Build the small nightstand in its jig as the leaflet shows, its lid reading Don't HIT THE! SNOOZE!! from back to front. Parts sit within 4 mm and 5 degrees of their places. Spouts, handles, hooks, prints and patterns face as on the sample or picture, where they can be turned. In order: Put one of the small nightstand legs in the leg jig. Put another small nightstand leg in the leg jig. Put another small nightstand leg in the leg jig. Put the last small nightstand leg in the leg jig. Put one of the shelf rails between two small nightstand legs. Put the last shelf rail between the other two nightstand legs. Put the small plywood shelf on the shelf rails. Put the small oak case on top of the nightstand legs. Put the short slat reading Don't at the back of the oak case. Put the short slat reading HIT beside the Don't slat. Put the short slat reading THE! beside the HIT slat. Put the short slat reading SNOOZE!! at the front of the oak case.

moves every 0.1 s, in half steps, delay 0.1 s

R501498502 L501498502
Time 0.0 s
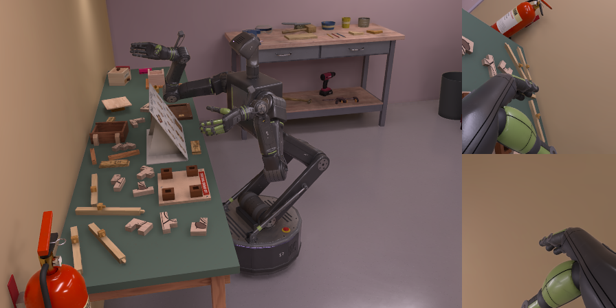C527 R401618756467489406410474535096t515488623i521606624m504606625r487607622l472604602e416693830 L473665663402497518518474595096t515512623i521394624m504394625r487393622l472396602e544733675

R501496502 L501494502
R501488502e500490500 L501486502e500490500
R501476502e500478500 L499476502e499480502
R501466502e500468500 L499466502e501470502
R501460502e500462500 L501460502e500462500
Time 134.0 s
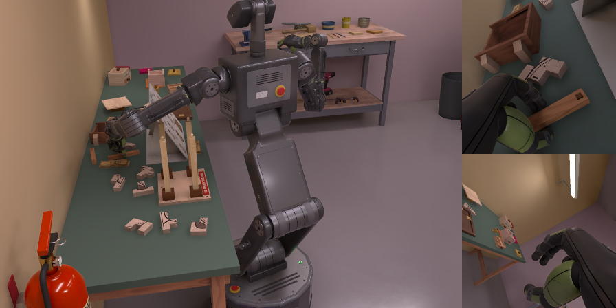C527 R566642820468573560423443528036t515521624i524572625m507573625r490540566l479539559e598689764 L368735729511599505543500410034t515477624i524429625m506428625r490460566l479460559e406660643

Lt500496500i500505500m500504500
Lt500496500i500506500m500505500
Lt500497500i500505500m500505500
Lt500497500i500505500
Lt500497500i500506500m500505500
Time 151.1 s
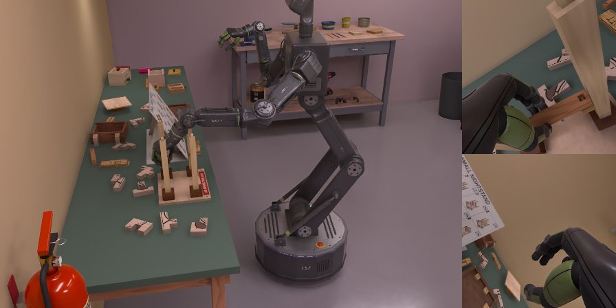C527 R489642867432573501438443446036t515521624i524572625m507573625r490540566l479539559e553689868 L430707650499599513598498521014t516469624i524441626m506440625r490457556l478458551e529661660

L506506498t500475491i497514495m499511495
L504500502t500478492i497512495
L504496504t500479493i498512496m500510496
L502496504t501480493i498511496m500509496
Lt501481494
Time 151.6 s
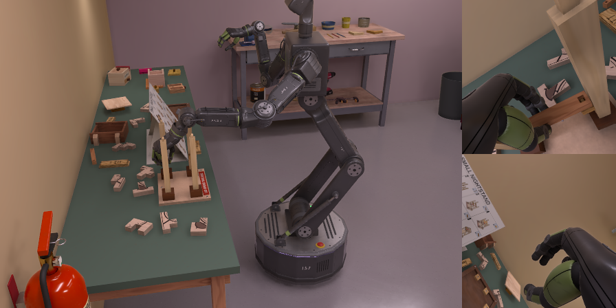C527 R488642866432573501438443446036t515521624i524572625m507573625r490540566l479539559e553689868 L430707651500599512598497522014t515470624i524441626m506440625r490457556l478458551e529661660

Li498510496m499508496
Lt501482495
L502496502i499510497m499508497
Li499509497
L502496504
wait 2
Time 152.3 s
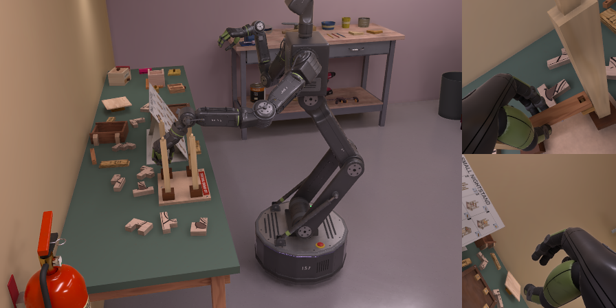C527 R489642866432573501438443446036t515521624i524572625m507573625r490540566l479539559e553689868 L430706651500599512598497522015t515470624i525441626m506439625r490457556l478458551e529661660

hold
Lt501491498i499505499m500504499
Lt501500500i500501500m500501500
Lt500502500i500498500m500498500
Lt500504500i500496500m500496500
Lt500508499i501488499m500490499r500501502l500501501
Lt500506500i499490500r500502504l500501504
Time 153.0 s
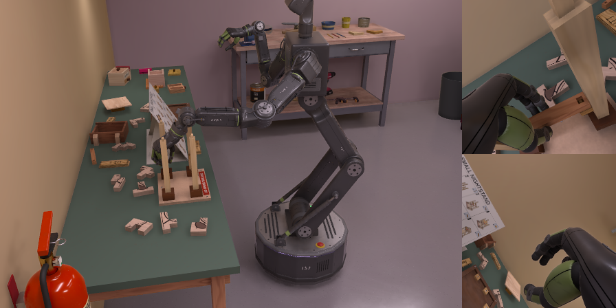C527 R489642866432573501438443446036t515521624i524572625m507573625r490540566l479539559e553689868 L430706652500599512598497521022t515474625i525437626m506436626r490457556l478458551e529661660

Lt500502500i499494500m500495500r500501503l500501503
Li499499500r500501506l501501505
Lm501500500l500500503
Lt500499500r500501504l500500503
Lr500500502
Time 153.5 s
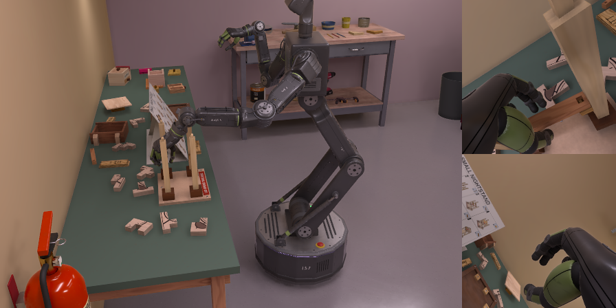C527 R489642866432573501438443446036t515521624i524572625m507573625r490540566l479539559e553689868 L430706652500599512598497522033t515477624i524429626m507429625r490460564l478460558e529661660

Lr500500502
Ll501500501
hold
hold
L504498498l500501501
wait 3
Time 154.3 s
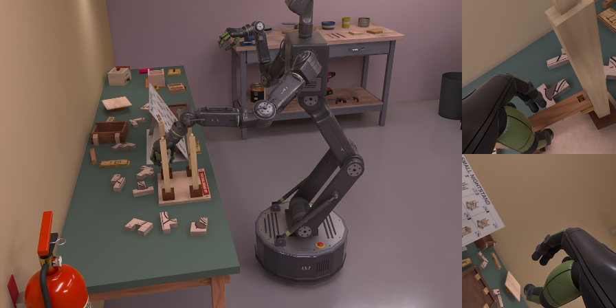C527 R489642866432573501438443446036t515521624i524572625m507573625r490540566l479539559e553689868 L430707651500599512598497522032t515477624i524429626m507429625r490460566l479461559e529661660

L502486502496504500500
L502474502492506500500
L504470500490506500500
L504474500492506500500
L504482500496504500500
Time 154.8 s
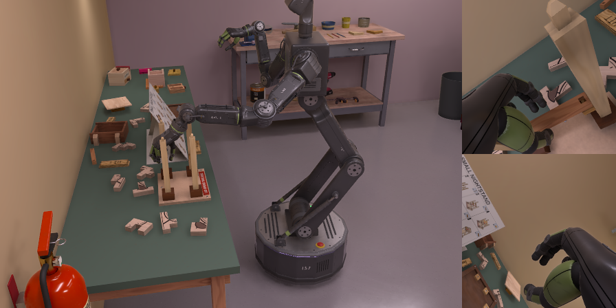C527 R489642866432573501438443446036t515521624i524572625m507573625r490540566l479539559e553689868 L430702651500600506598498518032t515477624i524429626m507429625r490460566l479461560e530659659

L502492500498502500500
hold
Lt500495500i500506500m500505500
hold
Lt500495500i500506500m500505500
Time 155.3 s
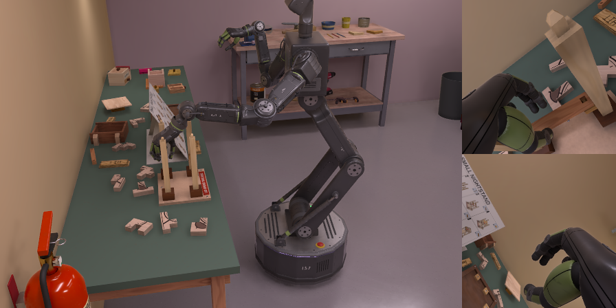C527 R489642866432573501438443446036t515521624i524572625m507573625r490540566l479539559e553689868 L430701651501600505599499516025t515473624i524434626m507433625r490460566l479461560e529659659

Lt500496500i500506500m500505500
Lt500496500i500506500m500505500
Lt500496500i500506500m500505500
Lt500496500i500505500m500505500
Lt500495500m500505500
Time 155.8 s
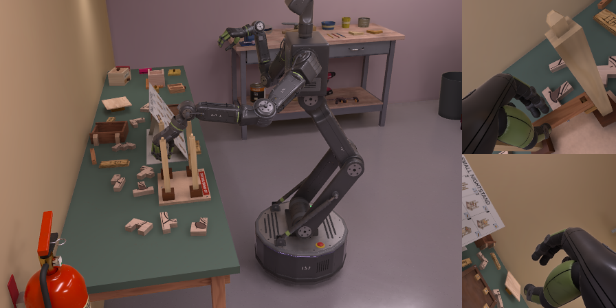C527 R489642866432573501438443446036t515521624i524572625m507573625r490540566l479539559e553689868 L430701651501600505599499516011t515467624i524442626m507440625r490460566l479461560e529659659

Lt500495500
Lt500496499i499502499m500502499
Lt500498500i500500499m499500500
L502506500i500499500
L502514500
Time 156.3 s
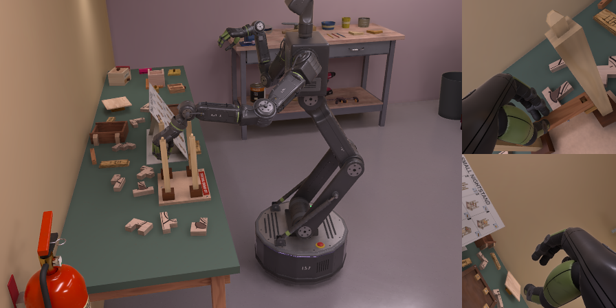C527 R489642866432573501438443446036t515521624i524572625m507573625r490540566l479539559e553689868 L430701651501600505599499516003t515462624i524444625m506444625r490460566l479461560e529659659

L502512500
Lm501499501
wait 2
L504508502
L504510504m500498502
L506512504m500497503
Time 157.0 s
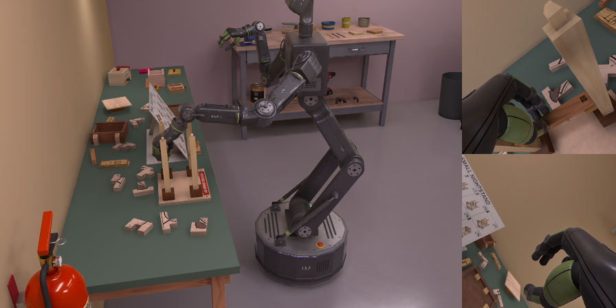C527 R489642866432573501438443446036t515521624i524572625m507573625r490540566l479539559e553689868 L430702650500600505599499516003t515463625i524443626m506445624r490460566l479461560e529660659

L504516504
L504516504
Lm501496503
Lm501495503
hold
Lt500499499m501494503
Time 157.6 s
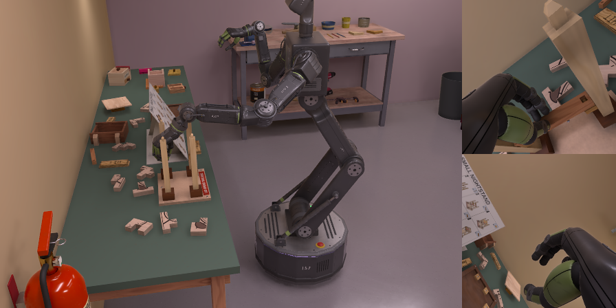C527 R489642866432573501438443446036t515521624i524572625m507573625r490540566l479539559e553689868 L430702651499600504599500516003t515463624i524443626m506445624r490460566l479461560e529660659

L506512504
L504506504
L504502502m500494504
L504498504m500494504
L504498504t500501501
L502500502
hold
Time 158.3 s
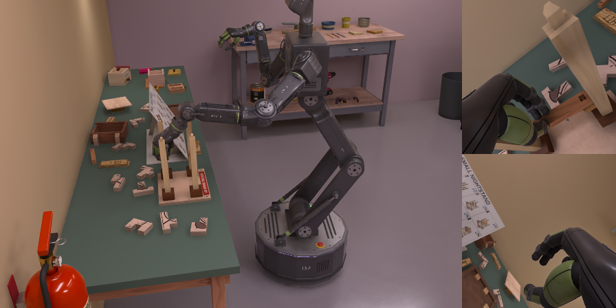C527 R489642866432573501438443446036t515521624i524572625m507573625r490540566l479539559e553689868 L430702651500600504599499516005t515463624i524443626m506442627r490460566l479461560e530659659

Lm500497501
L502498502m500497500
L504482502m501498500
L504458502
L512432502m500503499
L520416504
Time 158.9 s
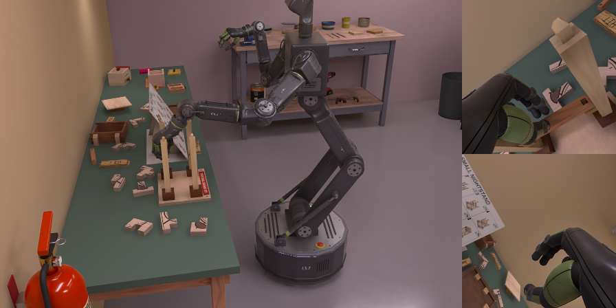C527 R488642866432573501438443446036t515521624i524572625m507573625r490540566l479539559e553689868 L431696651500600505599499516006t515463625i524443626m507440627r490460566l479461560e530657657

L528406506m499503499
L530402508t500505500i500495500m500496499
L530398508t500515500i500485500m500486499
L532400506e504460484
L546410497500496502500
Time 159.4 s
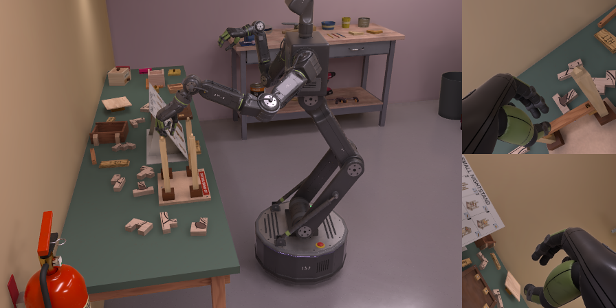C527 R489642866432573501438443446036t515521624i524572625m507573625r490540566l479539559e553689868 L437673652500600505599499516016t515469625i524438626m506437625r490460566l479461560e532651653

L562424491502492506500
L582452481502488510500
L596480475500486514500
L596496473500486514500
L588500475502486514500
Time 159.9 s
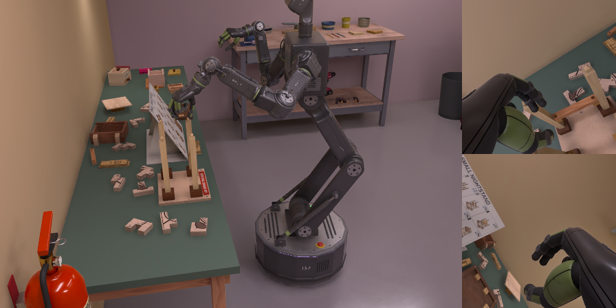C527 R489642866432573501438443446036t515521624i524572625m507573625r490540566l479539559e553689868 L457656648490599504596508526034t515478625i524428626m506429625r490460566l479461560e556644639

L570500483502488512500
L552498491500492508500
L528498498
L510498500502500500500
hold
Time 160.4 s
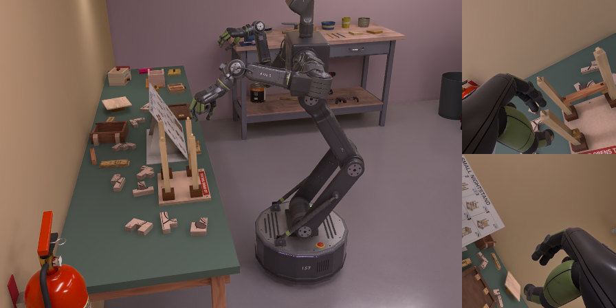C527 R489642866432573501438443446036t515521624i524572625m507573625r490540566l479539559e553689868 L471657644482598503593516534034t515478625i524428626m506429625r490460566l479461560e576623634

hold
hold
hold
hold
B500500499
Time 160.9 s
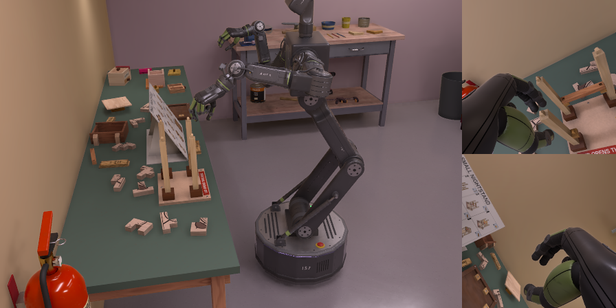C527 R489642866432573501438443446036t515521624i524572625m507573625r490540566l479539559e553689868 L471657644483598504593515534034t515478625i524428626m506429625r490460566l479461560e576623634

B503502494
B509505484
L498500500 B515509472
B521512462
B527515452
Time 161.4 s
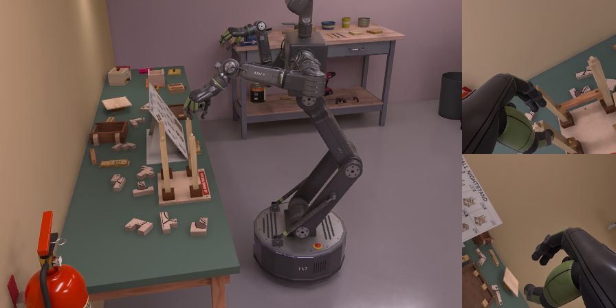C527 R491642869432573504436443449036t515521624i524572625m507573625r490540566l479539559e554689868 L463656648482598505594516529034t515478625i524428626m506429625r490460566l479461560e567623633

B531517444
B535518437
B538520431
B541521426
B543522423
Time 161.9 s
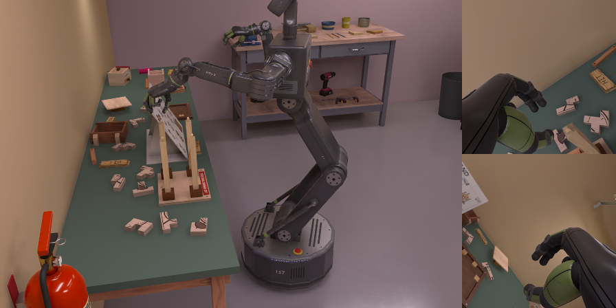C527 R498642881435573521425443466036t515521624i524572625m507573625r490540566l479539559e560689864 L415657674484598509599515505034t515478625i524428626m506429625r490460566l479461560e507624635

B543522423
B543522423
B542521424
B540520427
B537519432
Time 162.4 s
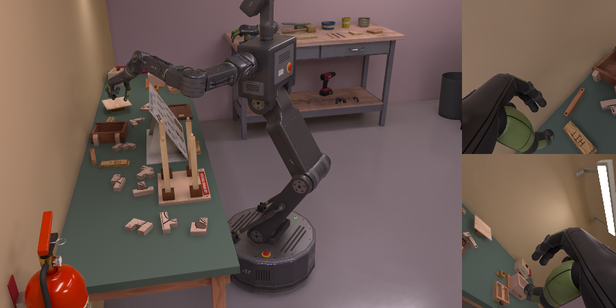C527 R508642892443573537419443487036t515521624i524572625m507573625r490540566l479539559e564689860 L374657714488598513597515479034t515478625i524428626m506429625r490460566l479461560e459624650

B534518439
B530516446
B525514455
B519511465
B514508474
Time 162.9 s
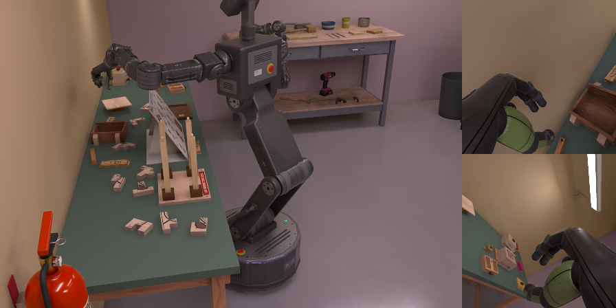C527 R520642900453573549418443507036t515521624i524572625m507573625r490540566l479539559e567689854 L348657758491598515589515457034t515478625i524428626m506429625r490460566l479461560e414623676

B508504485
hold
hold
hold
hold
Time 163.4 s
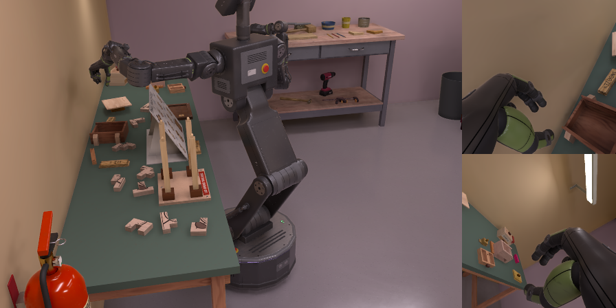C527 R523642901455573551418443510036t515521624i524572625m507573625r490540566l479539559e568689854 L346657765491598515587515453034t515478625i524428626m506429625r490460566l479461560e409623680

hold
hold
hold
hold
hold
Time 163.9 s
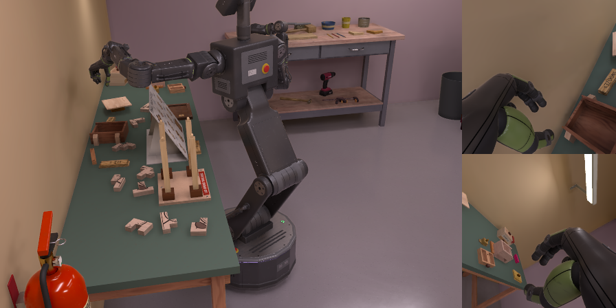C527 R523642901455573551418443510036t515521624i524572625m507573625r490540566l479539559e568689854 L345657765491598516587515453034t515478625i524428626m506429625r490460566l479461560e409624680

L507498480501494498500
L509500457503486497500
L514500435505478497500
L516504421508474494500
L516512413508470494500
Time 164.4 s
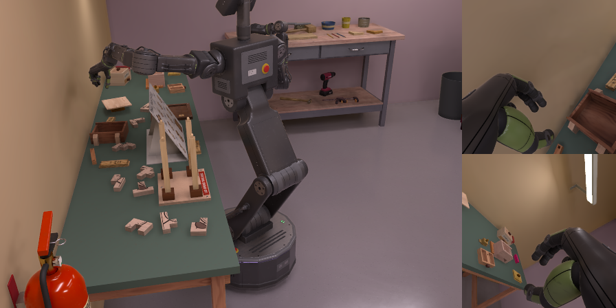C527 R523642901455573551418443510036t515521624i524572625m507573625r490540566l479539559e568689854 L347658755492598517593514465034t515478625i524428626m506429625r490460566l479461560e416611676

L512522414507466495500
L504540423504464495500
L495560437501466496500
L483580456500470497500
L477590472496472499500
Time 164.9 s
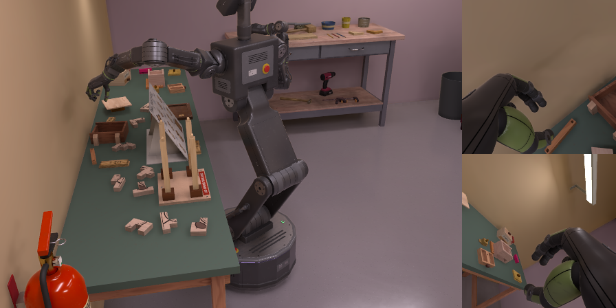C527 R523642901455573551418443510036t515521624i524572625m507573625r490540566l479539559e568689854 L348669735490598519599511496034t515478625i524428626m506429625r490460566l479461560e428601670

L473594482494472500500
L472594483494474500500
L474594485494476500500
L474592485496476502500
L478592486496476502500
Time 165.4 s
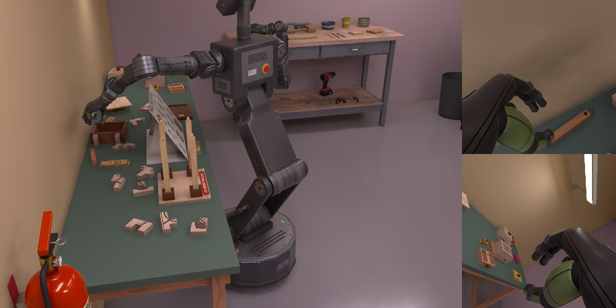C527 R523642901455573551418443510036t515521624i524572625m507573625r490540566l479539559e568689854 L340695729486598512597511519034t515478625i524428626m506429625r490460566l479461560e417615674

L481594486496480502500
L487586491497486500500
L494578495497492500500
L500562497
L501546498
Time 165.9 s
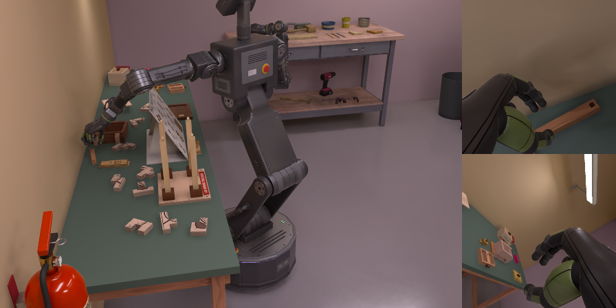C527 R523642901455573551418443510036t515521624i524572625m507573625r490540566l479539559e568689854 L336721726485599507594512532034t515478625i524428626m506429625r490460566l479461560e408633682

L501522498
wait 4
L502496501
hold
hold
hold
L492512509
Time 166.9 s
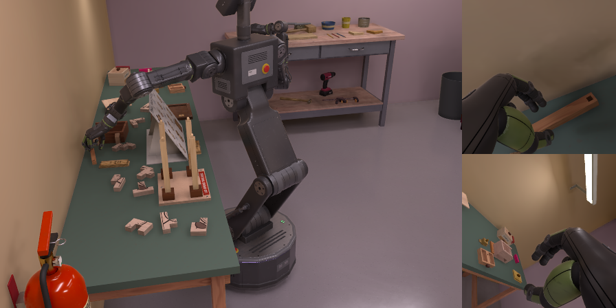C527 R523642901455573551418443510036t515521624i524572625m507573625r490540566l479539559e568689854 L336724726485599507594512532034t515478625i524428626m506429625r490460566l479461560e407635683

L482526514
L484536512
L488538508t500498500i500501500
L496532505t500493499i500503500m500502500r500500499l500500499
L502522501t500497500m500503500r499500500l501500500
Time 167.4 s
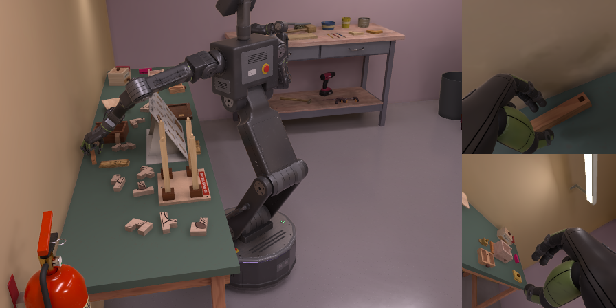C527 R523642901455573551418443510036t515521624i524572625m507573625r490540566l479539559e568689854 L332733729485599507594512532033t515477625i524429626m506429625r490460566l479461560e405644687

L503510500t500495499
L501502498t500501500r500500501
Lt500496500i500506500m500505500
hold
Li500506500m500505500
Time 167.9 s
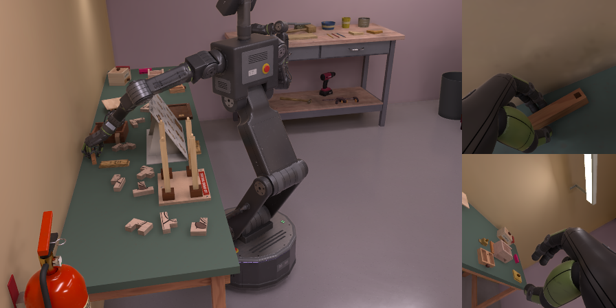C527 R523642901455573551418443510036t515521624i524572625m507573625r490540566l479539559e568689854 L332735729485599507594512532023t515472624i524434626m506434625r490460566l479461560e405645688

Lt500496500i500506500m500505500
Lt500496500i500506500m500505500
Lt500501500i500501499m500502500
Lt500495499i499503499m500501499r500500499
Lt501491497i499505498m500503498r500500497l500500498
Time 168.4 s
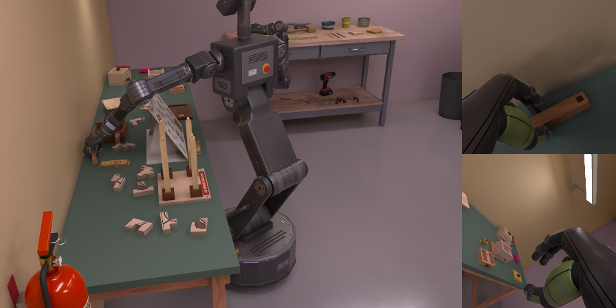C527 R523642901455573551418443510036t515521624i524572625m507573625r490540566l479539559e568689854 L332735729485599507594512533018t515471625i524439626m507438626r490460566l479461560e405645688

Lt501487496i499507498m499504498l500500497
Lr500500497
Lt501488497m500505498r500500497l501499497
Lm500505498r500500497
Lr500500497l501499498
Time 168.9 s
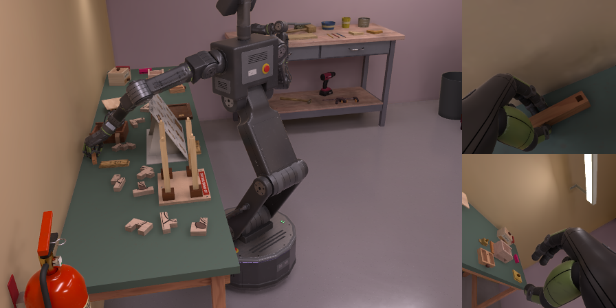C527 R523642901455573551418443510036t515521624i524572625m507573625r490540566l479539559e568689854 L332735729485599507594512532016t515470624i524439626m506439625r490460562l479461556e405645688

Lr500500497l500500498
hold
L503488500r500499497l500500498
L507468501
L509442502
L510422501r499499499l500499499
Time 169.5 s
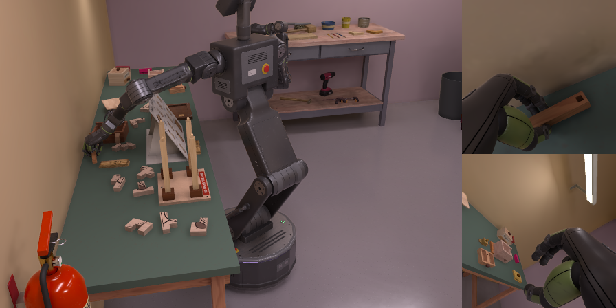C527 R523642901455573551418443510036t515521624i524572625m507573625r490540566l479539559e568689854 L332733729485599507594512532016t515470624i524439626m506439625r490459557l479460552e405643687

L514408502501504498500
L523402504498508496500
L526400507498512493500r500498499l500499499
L529400510498518490500
L533400511496520489500
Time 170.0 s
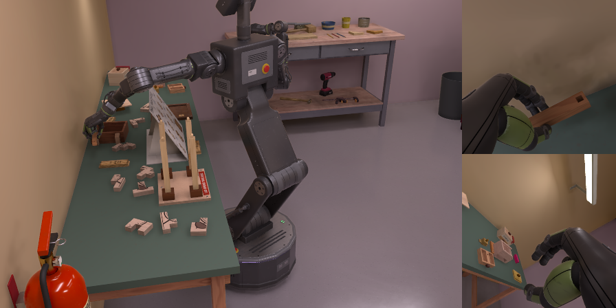C527 R523642901455573551418443510036t515521624i524572625m507573625r490540566l479539559e568689854 L337709730488599507596510527016t515470624i524439626m506439625r490458556l478459551e409628680

L535402512495522488500
L533402511495522488500e528460480
L533402511496522486500e527472481
L535402512496522486500
L533402513496522489500
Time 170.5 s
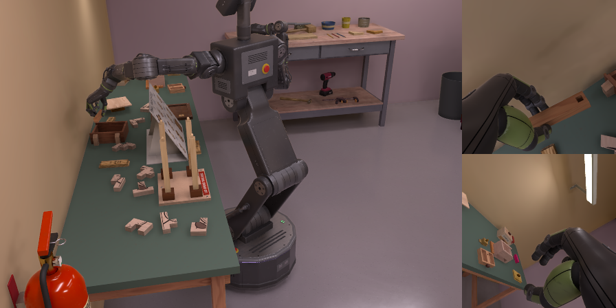C527 R523642901455573551418443510036t515521624i524572625m507573625r490540566l479539559e568689854 L346682733500600504600500507016t515470624i524439626m506439625r490457556l478458551e417615673

L533402513496522489500
L533402513495522488500
L532406512495522488500
L530414511496520489500
L525428508498516490500
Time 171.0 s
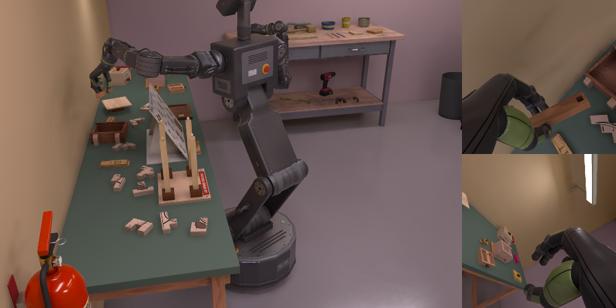C527 R523642901455573551418443510036t515521624i524572625m507573625r490540566l479539559e568689854 L356653737512599499598488485016t515470624i524439626m506439625r490457556l478458551e420612672

L520444507497512492500
L513464506497508495500
L506484502
hold
hold
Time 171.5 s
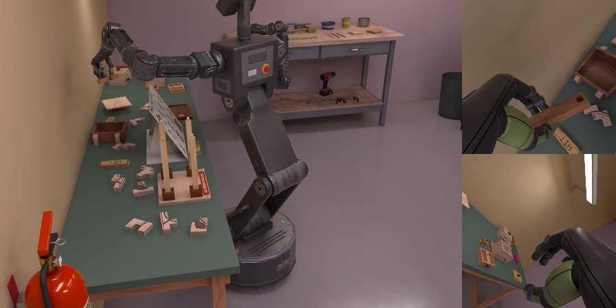C527 R523642901455573551418443510036t515521624i524572625m507573625r490540566l479539559e568689854 L360643738517598496596482477016t515470624i524439626m506439625r490457556l478458551e417615674

hold
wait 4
B500500502
B500498507
B501496514
L504498501 B502495521
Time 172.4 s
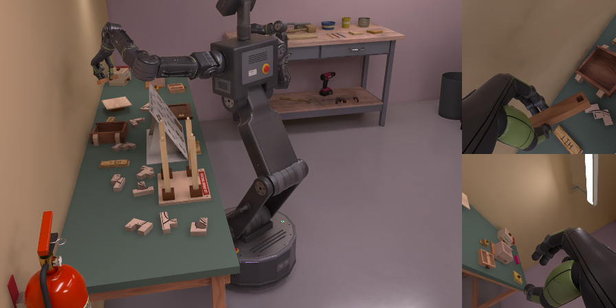C527 R521642901455573551418443509036t515521624i524572625m507573625r490540566l479539559e567689855 L360643736517598496596482479016t515470624i524439626m506439625r490457556l478458551e417615674

B503493529
B503491536
B503490542
B504489548
B505487554
